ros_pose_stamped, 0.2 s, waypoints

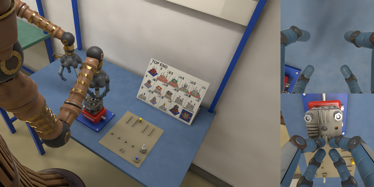R 494 55 207, 0 0 -100, 88 -48 0, 18, tips 0 -19 179, 18 0 179, 0 18 179, -18 0 179. L 500 397 115, 0 0 -100, -1 100 0, 101, tips 0 60 179, 61 0 179, 0 -60 179, -60 0 179. Base. Camera 73 -745 1108, 49 52 -69, 78 -62 9
right_pose: {position: {x: 0.4938, y: 0.0551, z: 0.2074}, orientation: {x: 0.859, y: 0.512, z: 0.000, w: 0.000}}
right_gripper: {position: 0.0175}
right_thumb: {thumb_x: 0.0000, thumb_y: -0.0187, thumb_z: 0.1792}
right_index: {index_x: 0.0178, index_y: -0.0001, index_z: 0.1788}
right_middle: {middle_x: 0.0000, middle_y: 0.0184, middle_z: 0.1794}
right_ring: {ring_x: -0.0180, ring_y: -0.0003, ring_z: 0.1786}
left_pose: {position: {x: 0.4996, y: 0.3966, z: 0.1149}, orientation: {x: 0.005, y: -1.000, z: 0.000, w: 0.002}}
left_gripper: {position: 0.1010}
left_thumb: {thumb_x: 0.0000, thumb_y: 0.0603, thumb_z: 0.1786}
left_index: {index_x: 0.0606, index_y: 0.0005, index_z: 0.1790}
left_middle: {middle_x: -0.0002, middle_y: -0.0603, middle_z: 0.1786}
left_ring: {ring_x: -0.0604, ring_y: 0.0004, ring_z: 0.1788}
base: {forward: 0.0000, left: 0.0000, turn_left: 0.000}

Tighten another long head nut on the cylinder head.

right_pose: {position: {x: 0.5098, y: 0.0603, z: 0.2076}, orientation: {x: 0.788, y: 0.616, z: 0.004, w: 0.001}}
right_gripper: {position: 0.0163}
right_thumb: {thumb_x: 0.0000, thumb_y: -0.0176, thumb_z: 0.1784}
right_index: {index_x: 0.0182, index_y: -0.0001, index_z: 0.1790}
right_middle: {middle_x: 0.0007, middle_y: 0.0180, middle_z: 0.1788}
right_ring: {ring_x: -0.0173, ring_y: -0.0003, ring_z: 0.1786}
left_pose: {position: {x: 0.4993, y: 0.3961, z: 0.1150}, orientation: {x: 0.005, y: -1.000, z: 0.000, w: 0.002}}
left_gripper: {position: 0.1008}
left_thumb: {thumb_x: 0.0000, thumb_y: 0.0604, thumb_z: 0.1786}
left_index: {index_x: 0.0615, index_y: 0.0005, index_z: 0.1790}
left_middle: {middle_x: -0.0002, middle_y: -0.0600, middle_z: 0.1786}
left_ring: {ring_x: -0.0605, ring_y: 0.0004, ring_z: 0.1787}
base: {forward: -0.0001, left: 0.0000, turn_left: 0.000}
